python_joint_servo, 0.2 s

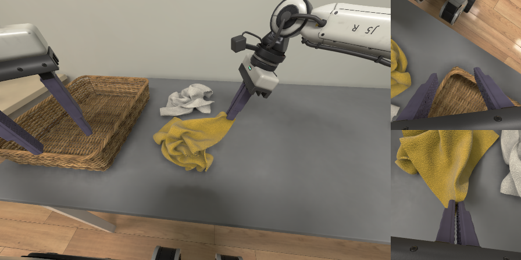R joints 108 29 -98 83 -65 79 -43, 514 -72 879, 0 28 -96, 99 10 3, 5. L joints 119 66 -78 123 -57 114 -74, 301 277 972, 0 0 -100, -65 76 0, 70. Torso joints 201. Base. Head 6 46. Camera 150 8 1171, 69 7 -72, 10 -100 0
right.servo_j([1.885, 0.500, -1.717, 1.446, -1.133, 1.384, -0.758])
right.gripper.move(0.005)
left.servo_j([2.069, 1.153, -1.357, 2.146, -0.994, 1.989, -1.291])
left.gripper.move(0.070)
torso.move(0.201)
base.move(0.000, 0.000, 0.000)
head.move(0.099, 0.799)

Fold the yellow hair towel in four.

right.servo_j([1.890, 0.561, -1.730, 1.458, -1.101, 1.373, -0.794])
right.gripper.move(0.007)
left.servo_j([2.071, 1.151, -1.357, 2.144, -0.993, 1.991, -1.290])
torso.move(0.200)
